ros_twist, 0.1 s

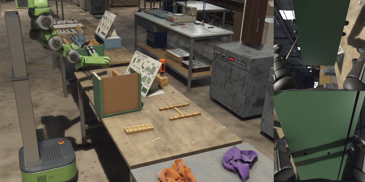R 445 151 240, -38 93 -1, 0 1 100, 126, tips 19 -86 139, 18 86 139, -18 86 139, -18 -86 138. L 476 232 240, 41 -91 0, -1 0 -100, 126, tips 19 99 128, 18 -99 131, -18 -100 131, -18 100 130. Base. Camera -96 -2401 988, 34 86 -39, 93 -36 0

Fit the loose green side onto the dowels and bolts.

right_twist: {linear: {x: 0.000, y: 0.000, z: 0.000}, angular: {x: 0.00, y: 0.00, z: 0.00}}
right_gripper: {position: 0.126}
right_thumb: {thumb_x: 0.000, thumb_y: 0.000, thumb_z: 0.000}
right_index: {index_x: 0.000, index_y: 0.000, index_z: 0.000}
right_middle: {middle_x: 0.000, middle_y: 0.000, middle_z: 0.000}
right_ring: {ring_x: 0.000, ring_y: 0.000, ring_z: 0.000}
left_twist: {linear: {x: 0.021, y: -0.052, z: 0.001}, angular: {x: -0.04, y: -0.07, z: -0.09}}
left_gripper: {position: 0.126}
left_thumb: {thumb_x: 0.000, thumb_y: 0.000, thumb_z: 0.000}
left_index: {index_x: 0.000, index_y: 0.000, index_z: 0.000}
left_middle: {middle_x: 0.000, middle_y: 0.000, middle_z: 0.000}
left_ring: {ring_x: 0.000, ring_y: 0.000, ring_z: 0.000}
cmd_vel: {linear: {x: 0.000, y: 0.000}, angular: {z: 0.00}}
